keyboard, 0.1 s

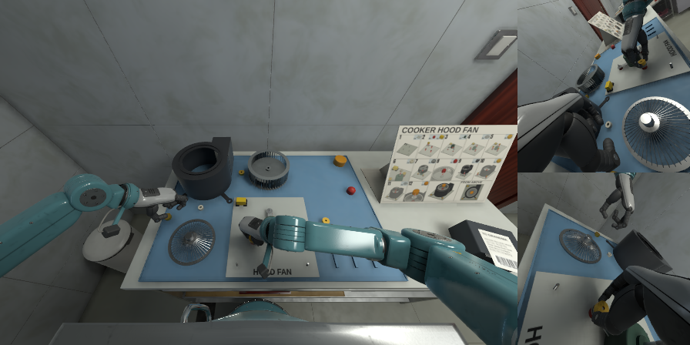R -23 559 205, -1 100 0, -74 0 67, 8, tips 13 31 123, 16 62 124, 7 44 63. L -273 501 267, 0 100 0, -78 0 -63, 16, tips 17 -25 107, 17 -69 108, 6 -44 74. Base. Head 0 49. Camera 1404, 0 75 66, 100 0 0

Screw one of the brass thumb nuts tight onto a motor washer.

R> e3 x8
